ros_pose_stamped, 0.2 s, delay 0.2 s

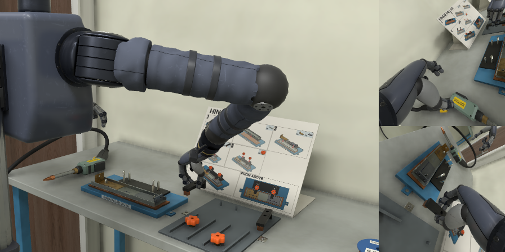R 465 -144 74, 28 2 -96, -8 100 0, 16, tips 15 30 124, 24 61 125, 5 61 125, -10 43 56, -22 42 51. L 448 347 169, 10 -27 -96, -78 57 -24, 74, tips 15 -2 125, 23 -91 125, 7 -91 125, -10 -40 66, -22 -39 59. Base. Camera -451 -894 535, 74 63 -23, 65 -76 3
right_pose: {position: {x: 0.4648, y: -0.1441, z: 0.0736}, orientation: {x: -0.042, y: 0.989, z: 0.005, w: 0.141}}
right_gripper: {position: 0.0161}
right_thumb: {thumb_x: 0.0154, thumb_y: 0.0299, thumb_z: 0.1240}
right_index: {index_x: 0.0236, index_y: 0.0612, index_z: 0.1252}
right_middle: {middle_x: 0.0051, middle_y: 0.0607, middle_z: 0.1249}
right_ring: {ring_x: -0.0098, ring_y: 0.0432, ring_z: 0.0557}
right_little: {little_x: -0.0222, little_y: 0.0419, little_z: 0.0510}
left_pose: {position: {x: 0.4479, y: 0.3474, z: 0.1693}, orientation: {x: 0.441, y: -0.886, z: 0.144, w: 0.013}}
left_gripper: {position: 0.0740}
left_thumb: {thumb_x: 0.0154, thumb_y: -0.0021, thumb_z: 0.1248}
left_index: {index_x: 0.0233, index_y: -0.0914, index_z: 0.1250}
left_middle: {middle_x: 0.0066, middle_y: -0.0907, middle_z: 0.1249}
left_ring: {ring_x: -0.0102, ring_y: -0.0400, ring_z: 0.0659}
left_little: {little_x: -0.0217, little_y: -0.0391, little_z: 0.0591}
base: {forward: 0.0000, left: 0.0000, turn_left: 0.000}

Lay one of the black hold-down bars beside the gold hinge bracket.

right_pose: {position: {x: 0.4431, y: -0.0473, z: 0.0814}, orientation: {x: -0.041, y: 0.990, z: 0.007, w: 0.137}}
right_gripper: {position: 0.0012}
right_thumb: {thumb_x: 0.0182, thumb_y: 0.0574, thumb_z: 0.1133}
right_index: {index_x: 0.0215, index_y: 0.0475, index_z: 0.1203}
right_middle: {middle_x: 0.0050, middle_y: 0.0463, middle_z: 0.1181}
right_ring: {ring_x: -0.0099, ring_y: 0.0426, ring_z: 0.0558}
right_little: {little_x: -0.0219, little_y: 0.0420, little_z: 0.0512}
left_pose: {position: {x: 0.4478, y: 0.3477, z: 0.1691}, orientation: {x: 0.440, y: -0.886, z: 0.144, w: 0.013}}
left_gripper: {position: 0.0742}
left_thumb: {thumb_x: 0.0154, thumb_y: -0.0022, thumb_z: 0.1248}
left_middle: {middle_x: 0.0066, middle_y: -0.0917, middle_z: 0.1248}
left_ring: {ring_x: -0.0102, ring_y: -0.0400, ring_z: 0.0653}
left_little: {little_x: -0.0214, little_y: -0.0390, little_z: 0.0587}
